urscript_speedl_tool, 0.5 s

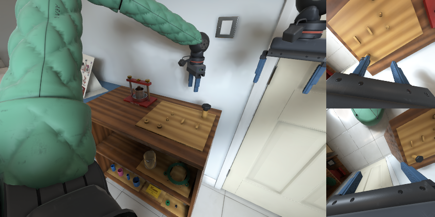R 347 153 376, 0 100 0, -74 0 68, 110. L 156 284 652, -1 100 0, -24 0 97, 60. Camera 1262, 0 54 84, 100 0 0

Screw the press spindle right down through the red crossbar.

speedl(in_tool([-0.001, 0.002, 0.001, 0.00, 0.00, 0.00]), a=5) # right
rq_move(0) # right
speedl(in_tool([-0.106, -0.106, 0.110, 0.00, -0.01, -0.93]), a=5) # left
rq_move(116) # left
